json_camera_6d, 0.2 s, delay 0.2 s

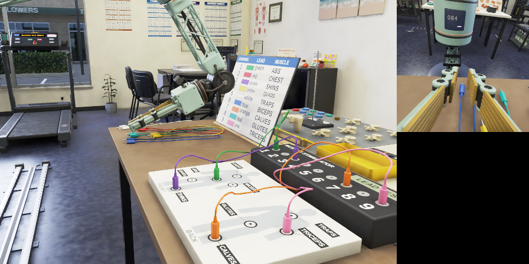R -218 -27 1162, -88 47 -9, -22 -24 95, 24. Base. Camera 1117, 0 -97 -25
{"arm": {"position": [-0.218, -0.027, 1.162], "rotation": [-0.421, -0.852, -0.310, -0.221, -0.235, 0.946], "gripper": 0.024}, "base": [0.000, 0.000, 0.000]}

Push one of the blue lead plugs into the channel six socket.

{"arm": {"position": [-0.221, -0.021, 1.167], "rotation": [-0.420, -0.852, -0.312, -0.209, -0.243, 0.947], "gripper": 0.024}, "base": [0.000, 0.000, 0.000]}
